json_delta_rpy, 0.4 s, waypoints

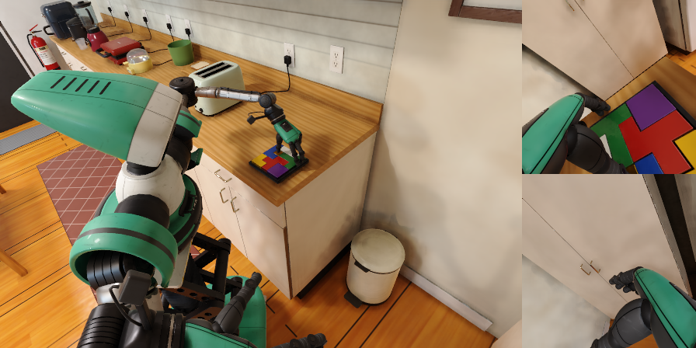R 361 -349 330, 65 68 -36, 69 -72 -12, 96, tips 15 -12 123, 21 106 124, 4 106 125, -13 107 122, -28 104 102. L 390 356 40, 1 0 -100, -67 74 0, 96, tips 15 9 124, 24 -103 125, 6 -103 126, -10 -41 65, -21 -39 59. Base. Camera 380 -525 737, -9 75 -66, 99 2 -11

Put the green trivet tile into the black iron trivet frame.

{"right": {"position": {"x": 0.8, "y": -0.3, "z": 0.0}, "thumb": {"thumb_x": 0.0, "thumb_y": 0.1, "thumb_z": 0.0}}, "left": {"position": {"x": -2.7, "y": -2.2, "z": 32.4}, "rotation": {"roll": -0.4, "pitch": 0.3, "yaw": 0.6}, "grip": 0.99, "thumb": {"thumb_x": 0.0, "thumb_y": 3.0, "thumb_z": -1.0}, "index": {"index_x": 0.0, "index_y": -2.0, "index_z": -1.0}, "middle": {"middle_x": 0.0, "middle_y": -3.0, "middle_z": 0.0}, "ring": {"ring_x": 0.0, "ring_y": 0.0, "ring_z": 1.4}, "little": {"little_x": 0.2, "little_y": 0.0, "little_z": 0.1}}, "base": {"forward": 0.2, "left": -0.3, "turn_left": 0.0}}
